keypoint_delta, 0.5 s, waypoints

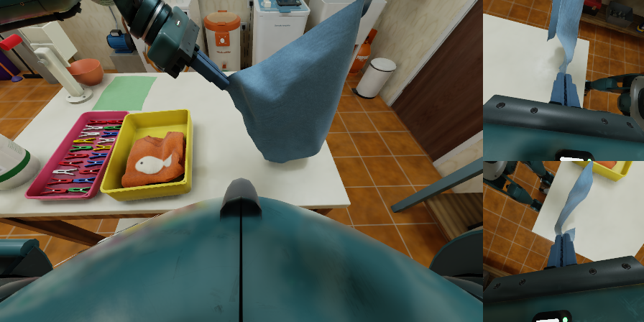R 191 62 351, -29 95 -14, -65 -9 75, 2. L -39 197 327, 70 72 2, 3 0 -100, 2. Base. Head 0 55. Camera 1357, 0 82 57, 100 0 0

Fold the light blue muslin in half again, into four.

R520523498493502517508504516 L514445514454535502454535493 B500500500 E500500
